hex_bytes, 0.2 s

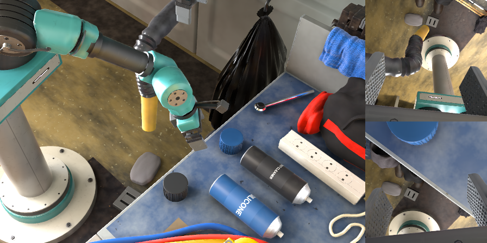R 54 881 684, 37 93 2, 5 0 -100, 94. L 34 635 912, 0 100 0, -45 0 -89, 94. Camera 1762, 1 78 63, 100 -1 0

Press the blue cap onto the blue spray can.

8AF7F488A80A8017E6000800801800800800800000
